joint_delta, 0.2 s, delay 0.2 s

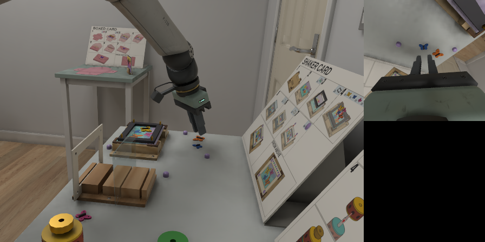R joints 56 57 27 73 -44 38 39, 575 -479 55, 22 -29 -93, 79 61 0, 16. Torso joints 467. Base. Camera -217 -504 342, 94 9 -32, 11 -99 5

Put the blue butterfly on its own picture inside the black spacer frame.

R503504502500498495489500 B500500500
